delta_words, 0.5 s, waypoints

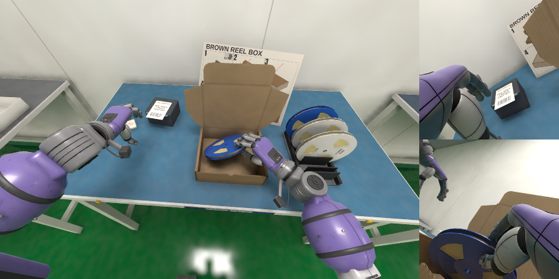R 102 443 321, -58 55 60, -38 -84 39, 7, tips 15 36 124, 20 58 126, 5 57 125, -13 56 122. L -235 383 354, 2 91 42, -3 42 -91, 74, tips 15 -2 125, 21 -91 125, 4 -92 125, -12 -92 122. Base. Camera 556, 0 78 63, 100 0 0

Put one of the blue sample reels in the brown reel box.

R right 5 down 15 near 5 tipnear 3 tipright 2 open 2t500499500i500501500m500501500r500501500 L right 0 close 1t500500499i500500500m500499500r500500500 B500500500
